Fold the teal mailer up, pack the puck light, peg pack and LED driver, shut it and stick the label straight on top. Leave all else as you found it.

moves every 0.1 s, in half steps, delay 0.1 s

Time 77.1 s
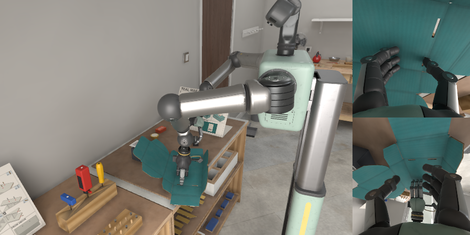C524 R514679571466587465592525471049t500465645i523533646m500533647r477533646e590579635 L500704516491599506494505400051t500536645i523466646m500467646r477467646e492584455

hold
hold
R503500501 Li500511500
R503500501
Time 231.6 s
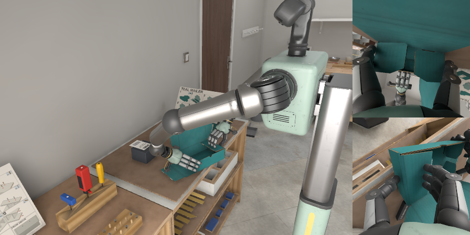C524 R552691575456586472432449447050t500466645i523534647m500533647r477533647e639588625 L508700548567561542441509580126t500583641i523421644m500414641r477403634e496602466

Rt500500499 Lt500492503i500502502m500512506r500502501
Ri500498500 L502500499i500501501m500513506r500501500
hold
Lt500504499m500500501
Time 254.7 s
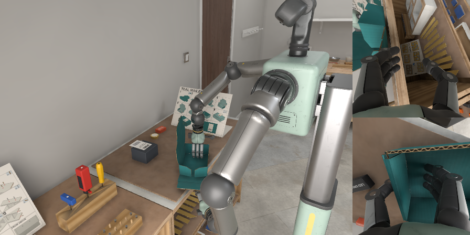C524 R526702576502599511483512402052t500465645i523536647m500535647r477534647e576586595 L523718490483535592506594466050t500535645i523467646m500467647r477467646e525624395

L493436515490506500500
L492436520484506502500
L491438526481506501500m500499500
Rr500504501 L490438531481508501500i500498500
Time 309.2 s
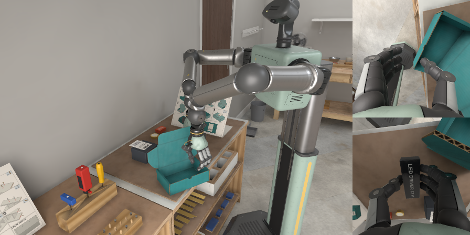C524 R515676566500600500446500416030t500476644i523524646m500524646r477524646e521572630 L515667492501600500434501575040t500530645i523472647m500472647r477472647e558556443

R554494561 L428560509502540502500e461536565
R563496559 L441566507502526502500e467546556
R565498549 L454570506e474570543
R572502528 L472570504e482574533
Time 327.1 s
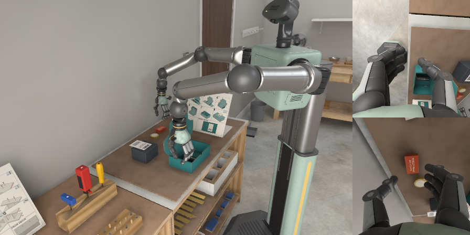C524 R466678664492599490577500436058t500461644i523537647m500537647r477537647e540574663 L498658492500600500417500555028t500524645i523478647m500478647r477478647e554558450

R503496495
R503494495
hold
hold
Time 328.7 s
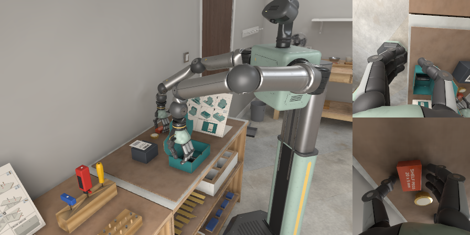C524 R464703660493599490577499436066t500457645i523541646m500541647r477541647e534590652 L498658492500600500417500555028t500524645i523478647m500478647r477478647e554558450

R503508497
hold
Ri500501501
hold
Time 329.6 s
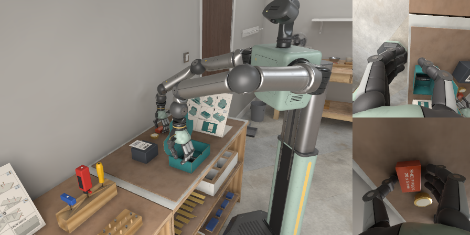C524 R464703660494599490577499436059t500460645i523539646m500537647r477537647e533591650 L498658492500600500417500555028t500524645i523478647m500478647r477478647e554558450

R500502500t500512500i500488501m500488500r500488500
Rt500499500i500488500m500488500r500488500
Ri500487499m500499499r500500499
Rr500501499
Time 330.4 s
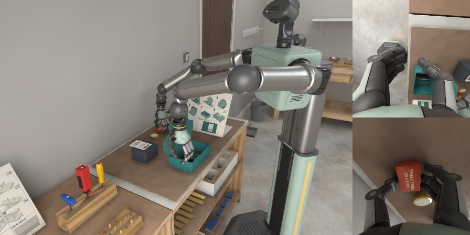C524 R464703659494599490577498436044t500465645i523535647m500527647r477527647e533591650 L499658492500600500417500555028t500524645i523478647m500478647r477478647e554558450

R500480502
R500454500i500490500
R502424498t500505499i500498499m500498500r500498500
R510406494t500514497i500494498m500493499r500493499
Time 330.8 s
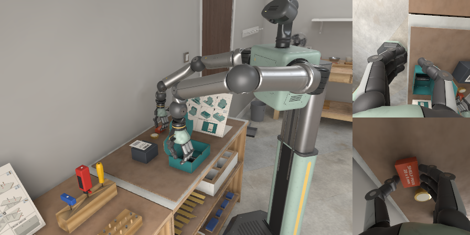C524 R463697660493599491577500436044t500465645i523522647m500527647r477528647e534587654 L498658492500600500417500555028t500524645i523478647m500478647r477478647e554558450

R515400489t500523493i500491496m500488497r500488497
R520392482t500500501i500499500m500499500r500499500e521434533
R526386475t500497502i500498501m500500501r500499501
R528386474t500496503m500499502r500498502
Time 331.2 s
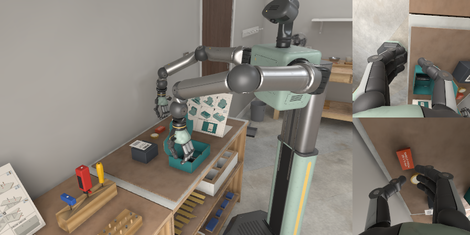C524 R467674657492599491577500436024t500478643i523517645m500520645r477521646e540572663 L498658492500600500417500555028t500524645i523478647m500478647r477478647e554558450

R529386470t500503501
R532396456500498498500m500495500r500495500
R532412438500496498500t500505500
R533434417t500505500
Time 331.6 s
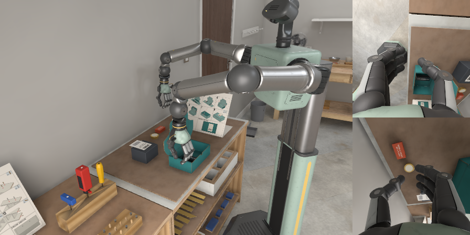C524 R473651649492599491578501437023t500477645i523517646m500518647r477518647e549563671 L498658492500600500417500555028t500524645i523478647m500478647r477478647e554558450

R533446397500498498500t500505498i500497499m500497499r500496499
R533454389500496498500t500513496i500493498m500493498r500492498e484476482
R533454389t500502500i500500501m500500501r500501500e481460475
R535454391498498500500t500504499i500499500m500498500r500499499e476458468
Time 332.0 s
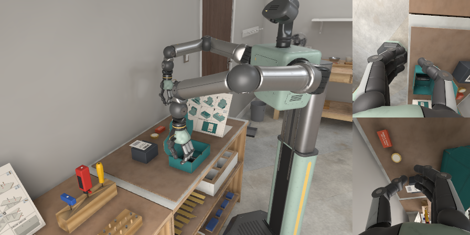C524 R480640627492599491579501439010t500485643i523513645m500513646r477513646e548558670 L498658492500600500417500555028t500524645i523478647m500478647r477478647e554558450

R537452389498496500500t500496502i500504501m500504501r500504501e474456461
R542458395e473456457
R547466398498496498500e474464459
R561478403m500501500e477476464
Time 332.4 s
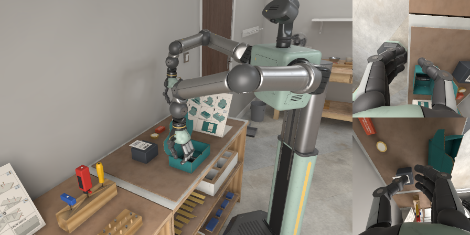C524 R488631604492599491580501440015t500483644i523516646m500516647r477516646e544548663 L498658492500600500417500555028t500524645i523478647m500478647r477478647e554558450

R576490406
R584496410500496500500
R585498412
R586500410498496500500
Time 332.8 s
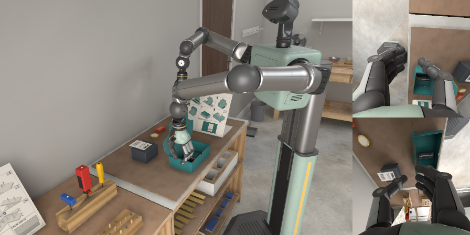C524 R504629583493599491582501443016t500483645i523517646m500516647r477516647e540544656 L498658492500600500417500555028t500524645i523478647m500478647r477478647e554558450

R580508417e471486448
R564540451498498498500
R549574484500496498500
R537598508
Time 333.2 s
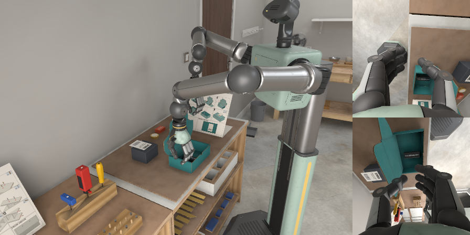C524 R519635569493599490583500444016t500483645i523517646m500516647r477516647e534542647 L498658491500600500417500555028t500524645i523478647m500478647r477478647e554558450

R529610519498498500500
R516614518
R506614512
R496618507
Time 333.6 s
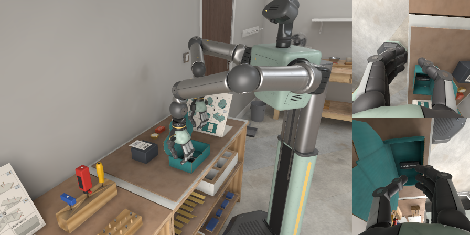C524 R524660572494599490584499445016t500482645i523517646m500516647r477516647e529556646 L498658492500600500417500555028t500524645i523478647m500478647r477478647e554558450

R492608507
R495566505
R499520504
hold
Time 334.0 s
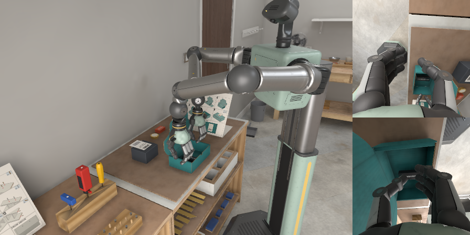C524 R522679574494599490584499445016t500482645i523517646m500516647r477516647e527570645 L498658492500600500417500555028t500524645i523478647m500478647r477478647e554558450

hold
R502498498
hold
R503470495t500496500i500503500m500504500r500504500e497478493
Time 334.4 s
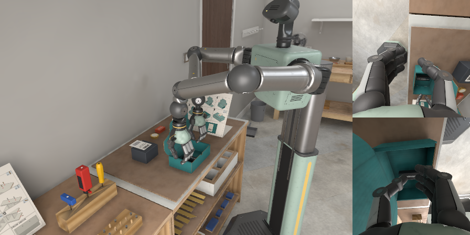C524 R522679574494599490584500445016t500482645i523517646m500516647r477516647e527571645 L498658492500600500417500555028t500524645i523478647m500478647r477478647e554558450

R509416488t500492500i500507500m500507500r500508500e502444500
R507380485t500489500i500510500m500510500r500510500e508430502
R503368484t500488500i500512500m500511500r500512500e512426503
R495372485t500487500i500512500m500512500r500512500e515428499
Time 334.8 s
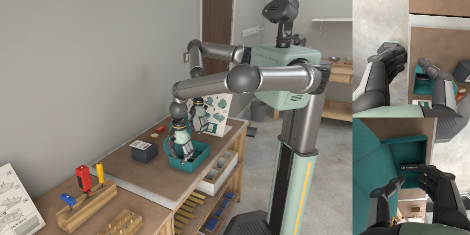C524 R523660572493599489584500445031t500475645i523524646m500524647r477524647e528561646 L498658492500600500417500555028t500524645i523478647m500478647r477478647e554558450

R483372484t500487500i500512500m500512500r500512500e517428498
R468390497t500487500i500512500m500512500r500512500
R452414520500498500500t500490500i500509500m500510500r500509500e529450519
R440448548i500506500r500506500e533464528
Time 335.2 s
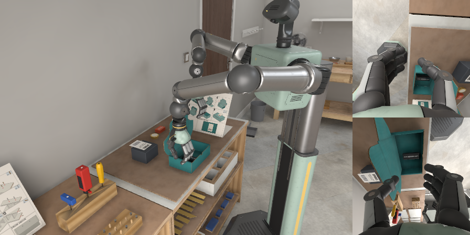C524 R518635570493599489584500446058t500461645i523538647m500537647r477538647e533546647 L498658492500600500417500555028t500524645i523478647m500478647r477478647e554558450

R426476576e532492542
R420494593
R417498598502500500500
R419502597
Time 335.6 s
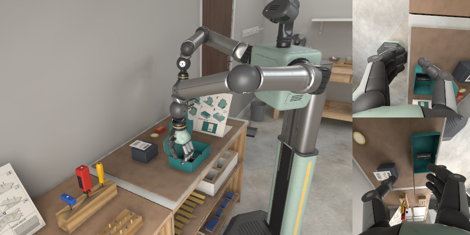C524 R499630590494599489584499446067t500457645i523542647m500542647r477541647e541544659 L498658492500600500417500555028t500524645i523478647m500478647r477478647e554558450

R429510599e515514524
R444520602e519516527
R455530611e520524529
R466538615502498502500e520534531
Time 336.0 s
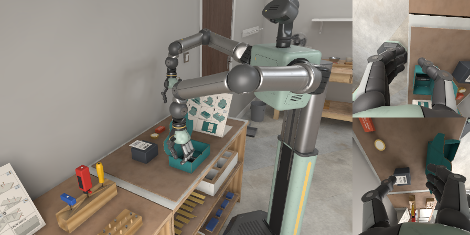C524 R486633610494599489584499446067t500457645i523542647m500542647r477542647e545547664 L498658492500600500417500555028t500524645i523478647m500478647r477478647e554558450

R470542618
R470542616
R471542610
R470546608
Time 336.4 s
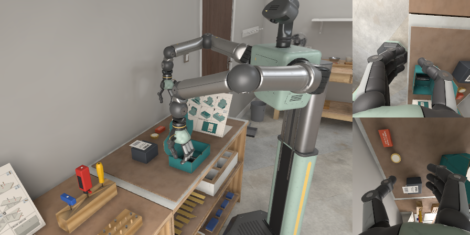C524 R479643636494599489585499447067t500457645i523542647m500542647r477542647e550554670 L498658492500600500417500555028t500524645i523478647m500478647r477478647e554558450

R469554602
R470568581e473540484
R467590558e459558470
R466608542500500500500e448566458
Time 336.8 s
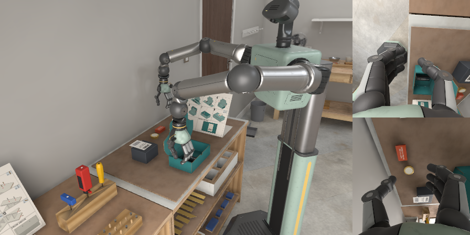C524 R471657657494599489585499447067t500457645i523542647m500542647r477542647e547561670 L498658492500600500417500555028t500524645i523478647m500478647r477478647e554558450

R466614533e443568442
R474586523
R490540506
R502508498
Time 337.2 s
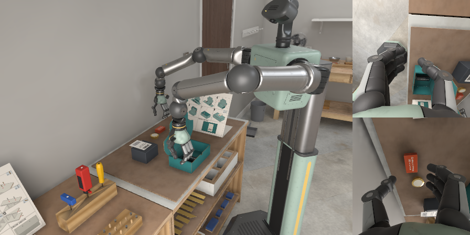C524 R464678664495599489585499447067t500457645i523542647m500542647r477542647e537574660 L498658492500600500417500555028t500524645i523478647m500478647r477478647e554558450

hold
hold
hold
R500524492t500502500i500498500m500498500r500498500
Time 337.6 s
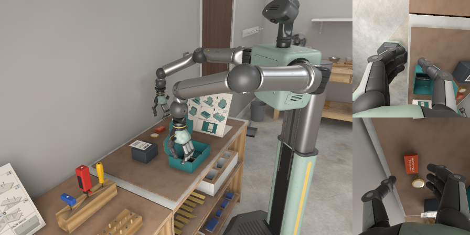C524 R465678664494599489585499447067t500457645i523542647m500542647r477542647e537575660 L499657492500600500417500555028t500524645i523478647m500478647r477478647e554558450

R501548486t500503500i500499500m500499500r500499500
R502558484t500509500i500496500m500496500r500496500
R501556488t500501500i500499500m500499500r500499500
R503554488i500499500m500499500
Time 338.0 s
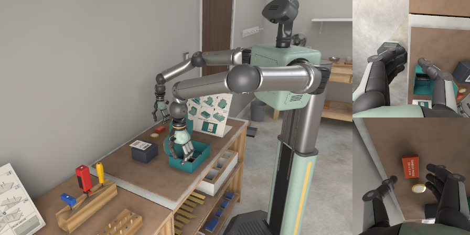C524 R464689662494599489585499447061t500461645i523540647m500540647r477540647e535580656 L498658492500600500417500555028t500524645i523478647m500478647r477478647e554558450

R502552490
R502544492
R501532494
R503520497
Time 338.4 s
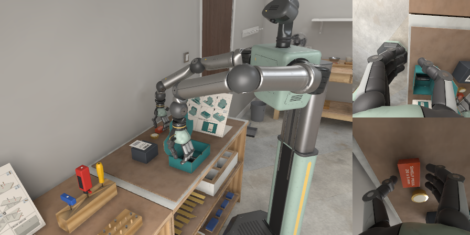C524 R463700661494599489585499447062t500459645i523539647m500540647r477539647e533589650 L498658492500600500417500555028t500524645i523478647m500478647r477478647e554558450

R505512497
hold
R503498497
hold
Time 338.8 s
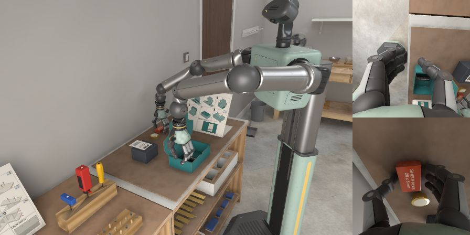C524 R463703660494599489585499447062t500459645i523539646m500540647r477539647e532592648 L498658492500600500417500555028t500524645i523478647m500478647r477478647e554558450

hold
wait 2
Rt500503500i500497500m500496500r500496500
Rt500507500i500493500m500493500r500493500
Rt500510500i500490500m500490500r500490500
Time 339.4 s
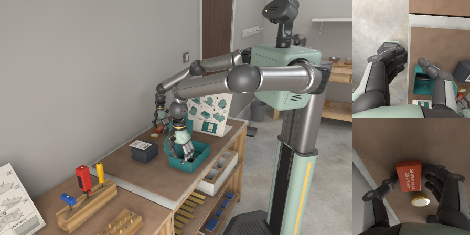C524 R463703660494599489585499447060t500460645i523539646m500538647r477538647e532592648 L498658492500600500417500555028t500524645i523478647m500478647r477478647e554558450

Rt500512500i500488500m500489500r500489500
Rt500512500i500488500m500488500r500488500
Rt500499500i500488500m500488500r500488500
Ri500488500m500500499r500500499
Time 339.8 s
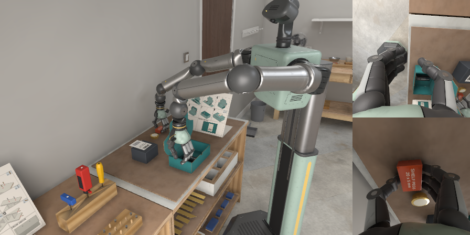C524 R463703660494599489585499447041t500469645i523529647m500528647r477528647e532592648 L498658492500600500417500555028t500524645i523478647m500478647r477478647e554558450

Rt500507498i500499499m500497499r500497499
Rt500522495i500498499m500495498r500495498
Rt500531490i500494497m500488497r500489497
Rt500530489i500489497m500485496r500487496
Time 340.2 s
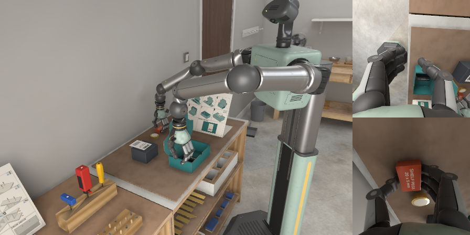C524 R463703660494599489585499447040t500469645i523527647m500527647r477527647e532592648 L498658492500600500417500555028t500524645i523478647m500478647r477478647e554558450

Ri500488497r500485496
Ri500487497
Rt500527490m500484495
hold
R504492499
R504484499
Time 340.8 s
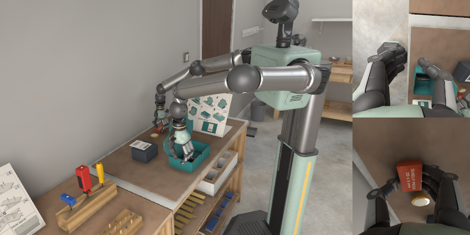C524 R463703660494599489585499447039t500470645i523527647m500527647r477527647e532592648 L498658492500600500417500555028t500524645i523478647m500478647r477478647e554558450

R502464498
R505438497
R507416497
R510404494
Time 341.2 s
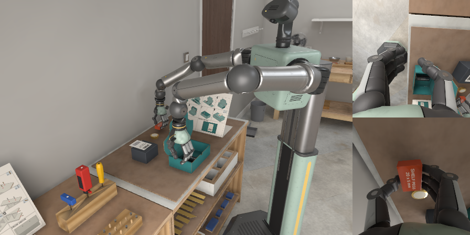C524 R463691660494599489585500447039t500470645i523527647m500527647r477527647e535583655 L498658492500600500417500555028t500524645i523478647m500478647r477478647e554558450

R516398485
R524388477
R529382472
R533386472e529444527
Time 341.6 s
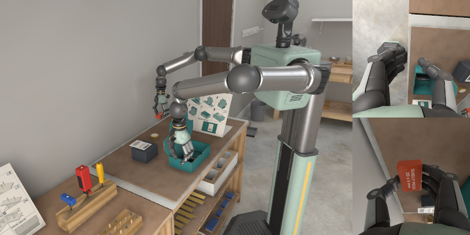C524 R467671657493599490585500447039t500470645i523527647m500527647r477527647e540572663 L498658492500600500417500555028t500524645i523478647m500478647r477478647e554558450

R533392462
R533404444
R533426423
R534442403
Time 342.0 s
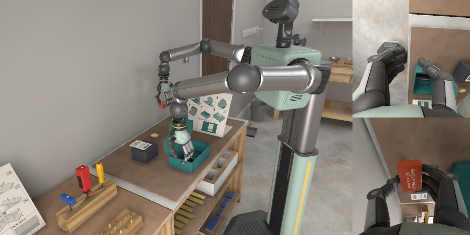C524 R473649647493599489585500447039t500471645i523527647m500527647r477527647e548562670 L498658492500600500417500555028t500524645i523478647m500478647r477478647e554558450

R536452393e490476488
R537452391e486464480
R537452389500502500500e478460470
R537454391e477456466
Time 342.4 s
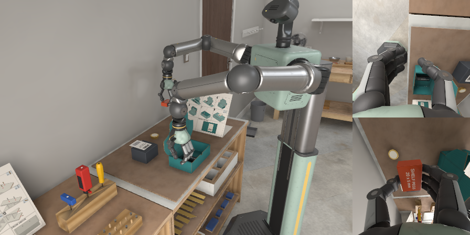C524 R481638621493599490585500447039t500471645i523527647m500527647r477527647e547555668 L498658492500600500417500555028t500524645i523478647m500478647r477478647e554558450

R539456390e472464461
R544460395e474462459
R555472400e478460460
R570484405e483470467
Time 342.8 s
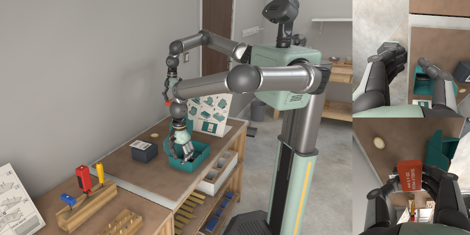C524 R489630601493599490584501446039t500471645i523527647m500527647r477527647e543548662 L498658492500600500417500555028t500524645i523478647m500478647r477478647e554558450

R581494412e480486469
R586496410e477486464
R586498410498500498500e472484453
R583500412e469484446
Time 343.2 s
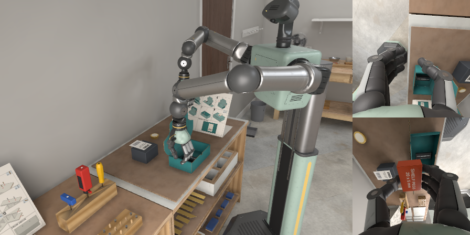C524 R506629581493599490584500446039t500471645i523527647m500527647r477527647e540543655 L498658492500600500417500555028t500524645i523478647m500478647r477478647e554558450

R572522432e470498452
R556558467e474522472
R544588497498502500500
R533604516
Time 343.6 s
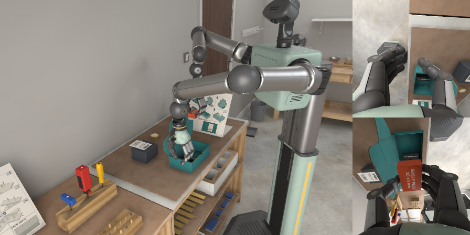C524 R520638569494599490584500446039t500471645i523527647m500527647r477527647e533542646 L498658491500600500417500555028t500524645i523478647m500478647r477478647e554558450

R522612519
R509612514
R500614510
R494618509
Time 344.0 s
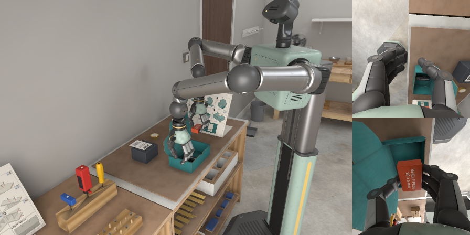C524 R524663573494599490584499445039t500471645i523527647m500527647r477527647e529557646 L498658492500600500417500555028t500524645i523478647m500478647r477478647e554558450

R494590507
R497540503
hold
hold
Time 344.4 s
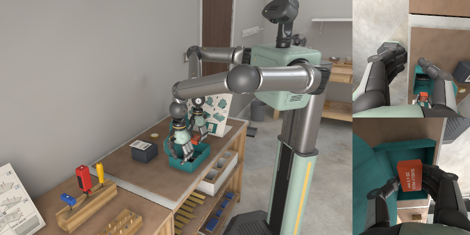C524 R522679574494599490584499445039t500471645i523527647m500527647r477527647e527569644 L498658492500600500417500555028t500524645i523478647m500478647r477478647e554558450

hold
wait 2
R502498500
hold
hold
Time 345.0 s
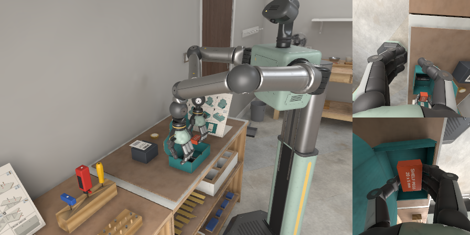C524 R522679574494599489584500445039t500471645i523527647m500527647r477527647e527569645 L498658492500600500417500555028t500524645i523478647m500478647r477478647e554558450

hold
R502498500
R502502500
R498518502
R495534503
R495546503
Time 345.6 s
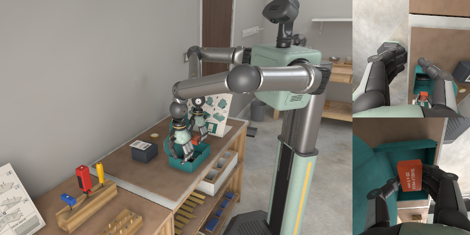C524 R522681574494599490584500446039t500471645i523527647m500527647r477527647e527571645 L498658492500600500417500555028t500524645i523478647m500478647r477478647e554558450

R495550503e494526488
R498554502e494528482
R500554498
R502544498
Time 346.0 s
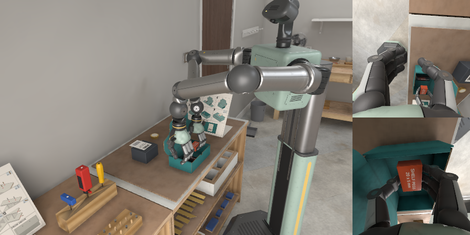C524 R520692575494599490584500446039t500471645i523527647m500527647r477527647e526577642 L498658492500600500417500555028t500524645i523478647m500478647r477478647e554558450

R504534501e503532497
R504526501e506532501
R502522500e506530501
R502510498
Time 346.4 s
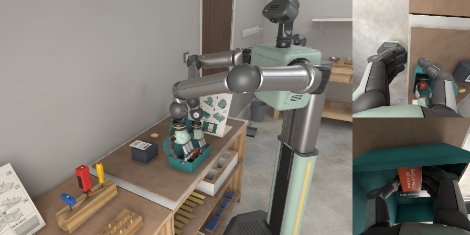C524 R520701575494599490584500446039t500471645i523527647m500527647r477527647e527585642 L498658492500600500417500555028t500524645i523478647m500478647r477478647e554558450

hold
hold
R502498500
hold
hold
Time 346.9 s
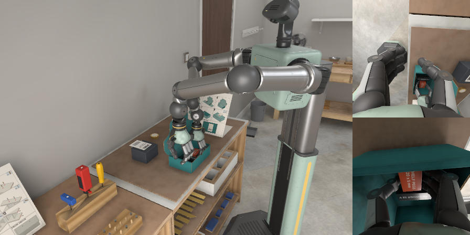C524 R520702575494599490584500446039t500471645i523527647m500527647r477527647e527586642 L498658492500600500417500555028t500524645i523478647m500478647r477478647e554558450

R504498501
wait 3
Rt500514496i500493498m500491498r500492498
Rt500499500i500499500m500499500r500499500
Ri500501500m500501500r500501500
hold
